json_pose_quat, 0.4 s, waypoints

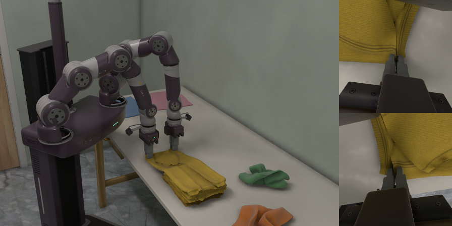R 286 132 799, 4 -2 -100, 84 -54 4, 8. L 354 249 799, 3 -2 -100, -84 55 -4, 7. Base. Camera 975 -1062 1648, -40 81 -42, 89 46 3
{"right": {"position": [0.286, 0.132, 0.799], "rotation": [0.019, 0.878, 0.478, 0.013], "gripper": 0.008}, "left": {"position": [0.354, 0.249, 0.799], "rotation": [0.009, -0.475, 0.880, -0.018], "gripper": 0.007}, "base": [0.000, 0.000, 0.000]}

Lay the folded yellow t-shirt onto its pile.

{"right": {"position": [0.304, 0.119, 0.839], "rotation": [0.015, 0.879, 0.477, 0.010]}, "left": {"position": [0.372, 0.236, 0.839], "rotation": [0.006, -0.476, 0.879, -0.017], "gripper": 0.001}, "base": [0.000, 0.000, -0.001]}
